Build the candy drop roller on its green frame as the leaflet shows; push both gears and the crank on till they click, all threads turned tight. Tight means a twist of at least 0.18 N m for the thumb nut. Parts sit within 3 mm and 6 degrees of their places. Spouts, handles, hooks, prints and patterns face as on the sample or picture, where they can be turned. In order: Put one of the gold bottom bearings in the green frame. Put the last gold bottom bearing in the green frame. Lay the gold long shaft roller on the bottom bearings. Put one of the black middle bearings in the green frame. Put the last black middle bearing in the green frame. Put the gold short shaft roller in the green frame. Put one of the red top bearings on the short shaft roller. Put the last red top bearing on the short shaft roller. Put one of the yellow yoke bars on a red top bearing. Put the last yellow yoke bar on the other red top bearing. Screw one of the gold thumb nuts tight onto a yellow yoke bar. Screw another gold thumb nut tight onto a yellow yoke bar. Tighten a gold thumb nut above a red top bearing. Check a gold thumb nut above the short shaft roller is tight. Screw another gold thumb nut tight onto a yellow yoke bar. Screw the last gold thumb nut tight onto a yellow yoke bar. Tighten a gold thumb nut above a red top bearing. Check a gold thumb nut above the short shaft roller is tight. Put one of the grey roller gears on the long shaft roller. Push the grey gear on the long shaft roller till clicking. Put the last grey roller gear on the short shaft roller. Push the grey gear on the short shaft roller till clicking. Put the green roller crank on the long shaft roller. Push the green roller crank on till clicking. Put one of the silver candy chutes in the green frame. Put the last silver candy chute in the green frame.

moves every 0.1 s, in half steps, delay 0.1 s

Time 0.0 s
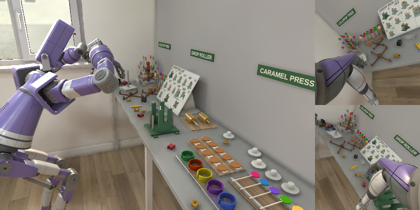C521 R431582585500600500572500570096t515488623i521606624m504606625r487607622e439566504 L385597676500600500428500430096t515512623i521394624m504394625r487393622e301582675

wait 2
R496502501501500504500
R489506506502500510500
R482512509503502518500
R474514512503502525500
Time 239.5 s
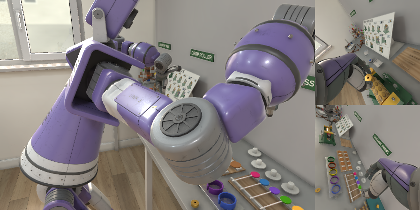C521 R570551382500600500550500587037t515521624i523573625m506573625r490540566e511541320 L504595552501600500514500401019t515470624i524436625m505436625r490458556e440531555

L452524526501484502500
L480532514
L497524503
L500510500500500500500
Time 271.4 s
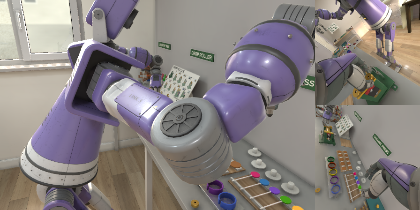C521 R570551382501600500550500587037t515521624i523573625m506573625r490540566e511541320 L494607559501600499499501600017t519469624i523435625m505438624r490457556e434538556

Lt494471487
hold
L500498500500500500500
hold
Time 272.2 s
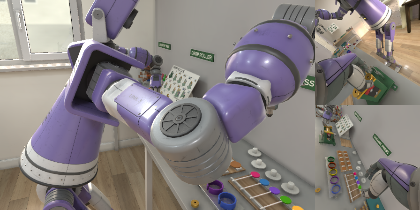C521 R570551382501600500550500587037t515521624i523573625m506573625r490540566e511541320 L494607559501600499499501600017t518469624i524436625m505437624r490457556e434539556

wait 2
Lt496476490i498514495m500509496
Lt497489497i499506499m500504499
Lt500501500i500499500m500499500
Li500499500
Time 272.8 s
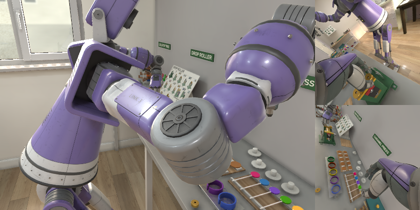C521 R570551382501600500550500587037t515521624i523573625m506573625r490540566e511541320 L494607559501600499504501600018t518469624i524435625m505437624r490457556e435539556

L500500500t499501500i500498500m500498500
Lt499501500i500498500m500498500
Lt499504500i500496500m500495500
Lt498507500i500496500m501493501r500502504
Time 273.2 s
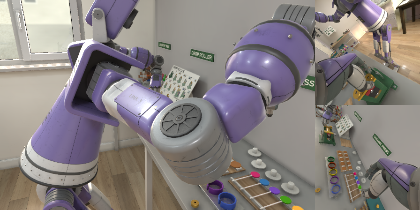C521 R570551382501600500550500587037t515521624i523573625m506573625r490540566e511541320 L494606559501600499504501600023t518472624i524433625m505434624r490457556e435539556

Lt497506500m501495501r500501505
Lt498503500m501498501r500501505
Lr500501505
Lt499500500r500501505
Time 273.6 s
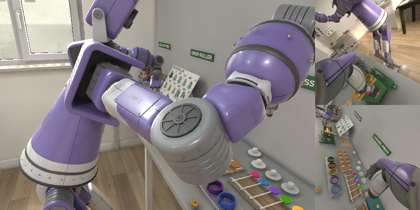C521 R570551382501600500550500587037t515521624i523573625m506573625r490540566e511541320 L494606559501600499504501600034t516478624i524429625m506429625r490458561e435539556

L500498500r500501504
L500484500
L501468502500496500500
L505468502500482500500
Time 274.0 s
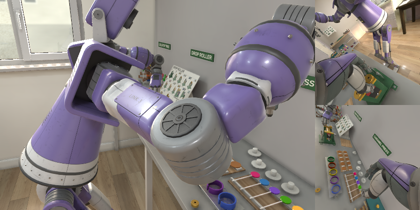C521 R570551382501600500550500587037t515521624i523573625m506573625r490540566e511541320 L494604559501600499504501600034t515478624i524429625m506429625r490460566e435538556

L510482505500464500500
L520494507500444500500
L525498510500426500500
L529500510500410500500
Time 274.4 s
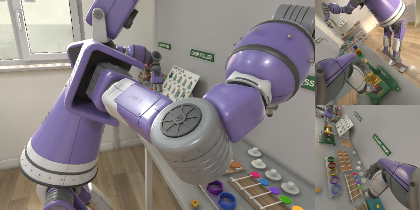C521 R570551382501600500550500587037t515521624i523573625m506573625r490540566e511541320 L497601560501600500475501597034t515478624i524429625m506429625r490460566e431538555

L532498511500398500500
L532498511500402500500
L529498510500414500500
L524506508500432500500
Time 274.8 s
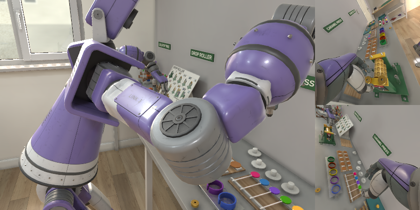C521 R570551382501600500550500587037t515521624i523573625m506573625r490540566e511541320 L503601562500600500421500561034t515478624i524429625m506429625r490460566e420540554

L517514506499452498500
L508522504499472498500
L503530501
L500524500
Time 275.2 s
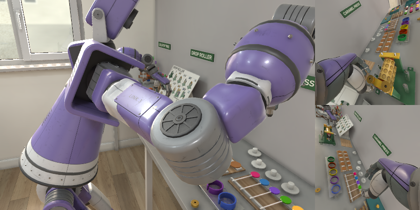C521 R570551382501600500550500587037t515521624i523573625m506573625r490540566e511541320 L506604563500600499406500534034t515478624i524429625m506429625r490460566e416541553

hold
hold
hold
L500502500501504502500t500496500i500505500m500505500
L502502499501506502500t500490500i500510500m500510500
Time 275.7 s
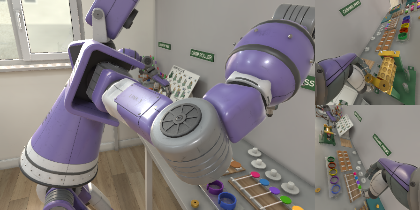C521 R570551382501600500550500587037t515521624i523573625m506573625r490540566e511541320 L506606563500600500406500534034t515478624i524429625m506429625r490460566e416541553

L501502497500506500500t500496499i500502499m500502499
L499500498500506500500t501486496i499506498m500506497r500500498
L498500501502508499500t503475491i498511496m500510495r500500497
L500500500500508500500t504470488i498515495m500515494r500500497
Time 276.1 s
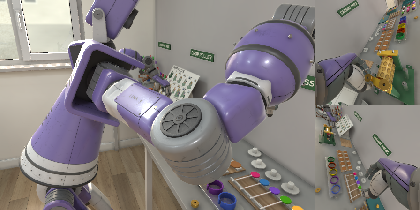C521 R570551382501600500550500587037t515521624i523573625m506573625r490540566e511541320 L506607563500600500408500539020t515470623i524435625m506435624r490460565e417541553

Lt503472489r500500497
L502498499500504500500t502471488i498515495m499514494r500500497
L502498499500510500500r500500497
L502498499500518500500r500500497
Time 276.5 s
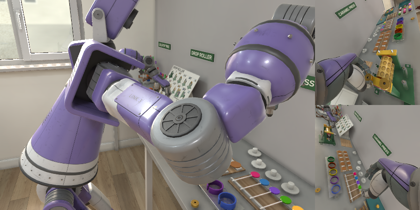C521 R570551382501600500550500587037t515521624i523573625m506573625r490540566e511541320 L506607563500600500409500542018t516469623i524436624m506436624r490459561e418541553

L502498499500528500500
L502498499500534500500m500513495r500499497
L502500499500536500500
L502500499500538500500
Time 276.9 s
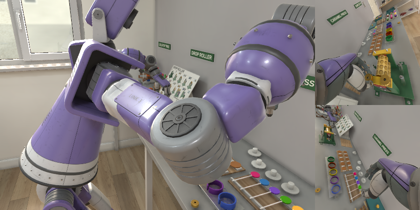C521 R570551382501600500550500587037t515521624i523573625m506573625r490540566e511541320 L506606563500600500419500559018t516469623i524437624m505437624r490459557e422541554

L500500500500538500500r500499499
L500500500500538500500
L502500499500540500500
L502500499500538500500
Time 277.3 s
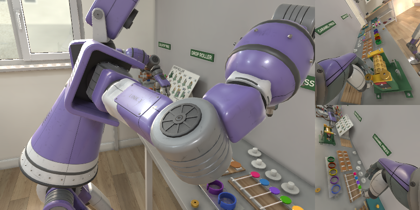C521 R570551382501600500550500587037t515521624i523573625m506573625r490540566e511541320 L506607563500600500438500578017t517469623i524437624m505437624r490458556e429541555

L501498497500538500500
L499498498500536500500t498471488i497515495m501512495r500499500
L499500498501528502500e532494501
L502500499501520502500
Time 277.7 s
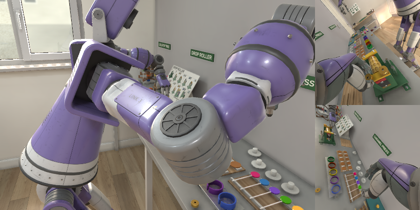C521 R570551382501600500550500587037t515521624i523573625m506573625r490540566e511541320 L506606563501600500460500592017t519469623i524437624m505437624r490457556e436541556

L502500499500516500500t496471488
L500500500500514500500
L500500500500512500500
L502500499501512502500t494472488
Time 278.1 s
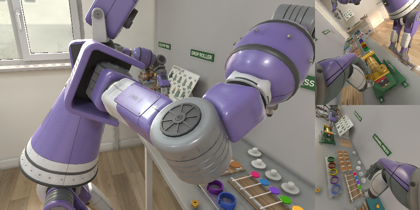C521 R570551382501600500550500587037t515521624i523573625m506573625r490540566e511541320 L506606563500600500470500595017t519469623i524437625m505437625r490457556e440540555

L501500497500514500500
L500500500500514500500
L500500500500514500500
L502500499500512500500
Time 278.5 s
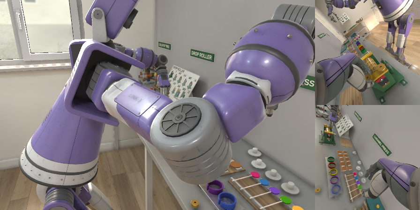C521 R570551382501600500550500587037t515521624i523573625m506573625r490540566e511541320 L506606563500600500478500598017t519469623i524437625m505437625r490457556e443541555

L502500499500514500500t493472488
L502500499500514500500
L500500500500496500500t492472488
hold
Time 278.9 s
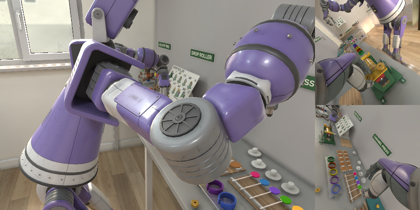C521 R570551382501600500550500587037t515521624i523573625m506573625r490540566e511541320 L507606564500600500486500599017t518469623i524437625m505437625r490457556e445541555

hold
hold
hold
L500500500500514500500
L500500500500524500500
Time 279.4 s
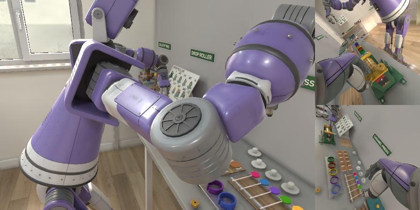C521 R570551382501600500550500587037t515521624i523573625m506573625r490540566e511541320 L506606564500600500481500598017t513469623i524437625m506437625r490457556e444541555

L499500498500520500500
Lt500472489
hold
hold
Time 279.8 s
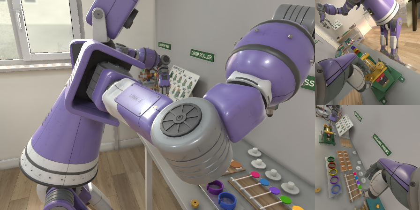C521 R570551382501600500550500587037t515521624i523573625m506573625r490540566e511541320 L507606564501600499492501600017t513469623i524437625m505437625r490457556e447541555

L500500500501506502500
L500500500501510502500
L499500498500510500500
hold
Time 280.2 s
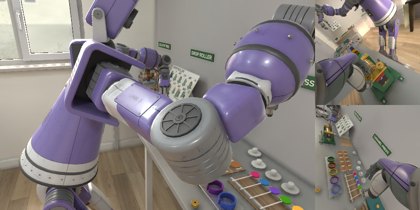C521 R570551382501600500550500587037t515521624i523573625m506573625r490540566e511541320 L507606564500600500496500600017t514469624i524437625m505437625r490457556e448541555

hold
L498500501500506500500t499471488i497516494m500511495
L498500501500512500500
hold
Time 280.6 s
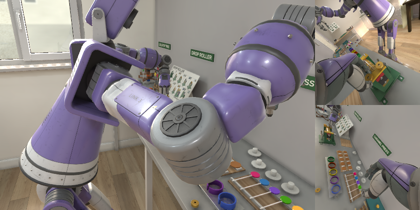C521 R570551382501600500550500587037t515521624i523573625m506573625r490540566e511541320 L507606564500600499499501600017t514469624i523436625m505437624r490457556e449541555

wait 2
Lt499485495i499509497m501505498
Lt500501500i500501500m500501500
Li500499500m500499500
Lt499501500i500499500m500498500
Lt499501500i500498500m500498500
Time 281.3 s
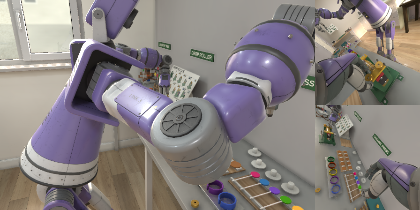C521 R570551382501600500550500587037t515521624i523573625m506573625r490540566e511541320 L507606563500600499502501600021t515472624i523435625m505436625r490457556e450541554

L500500500500502500500t499502500i500497500m500498500
Lt500507500i500494500m500494500r500502504
Lt500505500i500496500m501493500r500501505
Lm501496500r500501505
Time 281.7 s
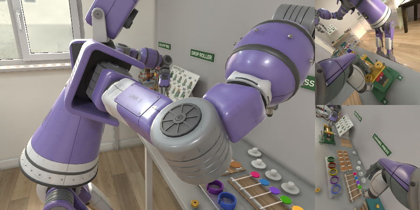C521 R570551382501600500550500587037t515521624i523573625m506573625r490540566e511541320 L506606564500600499503501600030t514476624i523430625m505431625r490458558e450541554

Lr500501505
Lr500501505
Lr500501504
L500490500
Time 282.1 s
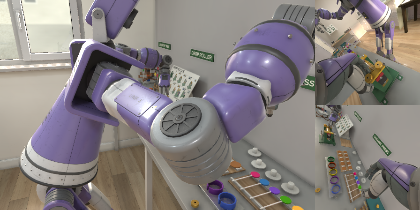C521 R570551382501600500550500587037t515521624i523573625m506573625r490540566e511541320 L506606563500600499503501600034t514478624i523429625m506428625r490459565e450541554

L500472500500498500500
L495466498500488500500
L490476495500470500500i501500500
L481492494500450500500
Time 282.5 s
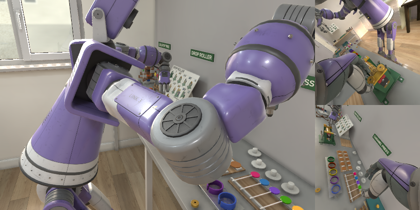C521 R570551382501600500550500587037t515521624i523573625m506573625r490540566e511541320 L506602563500600500497500600034t514478624i523429625m506428625r490460566e448540555

L474498493500432500500
L468500489500416500500
L465498485500404500500
L465498485500402500500
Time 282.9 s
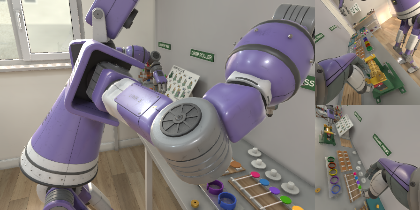C521 R570551382501600500550500587037t515521624i523573625m506573625r490540566e511541320 L501601561500600500449500586034t514478624i524429625m506428625r490460566e429540555

L468498489499410498500
Re498500501 L477504489499430498500e419512471
L482512492500448500500
L490520495500468500500
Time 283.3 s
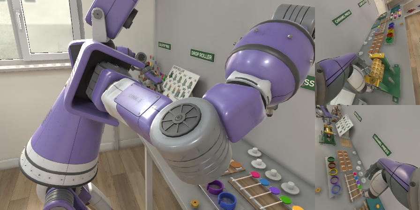C521 R570551382501600500550500587037t515521624i523573625m506573625r490540566e511541320 L495601559500600501410500544034t514478624i524429625m506428625r490460566e407541550

L493530498
L498526501
hold
hold
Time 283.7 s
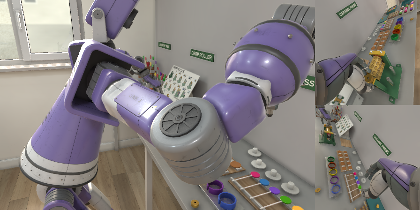C521 R570551382501600500550500587037t515521624i523573625m506573625r490540566e511541320 L494606559500600501406500535034t514478624i524429625m506428625r490460566e403542548

L500500500
hold
Lt501496500i500505500m500505500
L502502499497504499500t501490500i500511500m500511500
L501502497497506499500t501496500i499502500m500501500
L499500498500508500500t501486497i499506498m500506498r500500498
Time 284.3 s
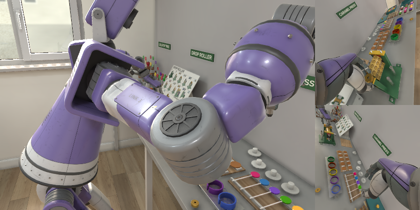C521 R570551382501600500550500587037t515521624i523573625m506573625r490540566e511541320 L494606559500600500407500536025t515474624i524434625m506434625r490460566e404542549

L500500500500508500500t502475491i498511496m500510495r500500497
L502500499500508500500t503469487i498515495m500515494
L502500499t503471488r500500497
Lt503470487i498515495m499514494r500500497
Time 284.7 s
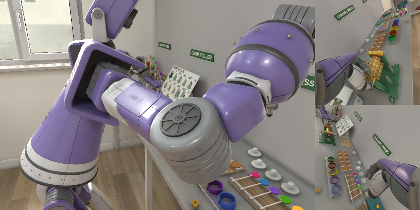C521 R570551382501600500550500587037t515521624i523573625m506573625r490540566e511541320 L494607559500600500409500541018t516469623i524436625m506436624r490460563e405542549

L502498499500506500500
L502498499500514500500r500500497
L502500499499524498500
L502500499499532498500r500499497
